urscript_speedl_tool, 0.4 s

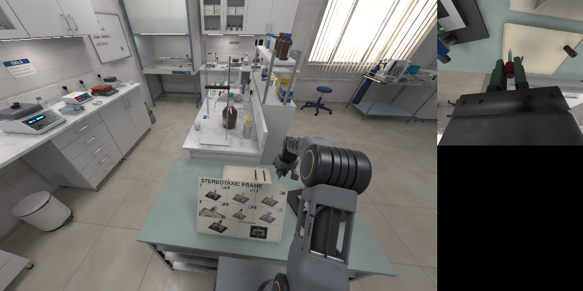R 324 590 494, 0 100 0, -98 0 -18, 17. Base. Camera 830, 0 63 77, 100 0 0

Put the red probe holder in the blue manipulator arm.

speedl(in_tool([0.131, -0.245, 0.005, 0.00, 0.00, 0.00]), a=5)
rq_move(255)
set_base([0.000, 0.000, 0.000])
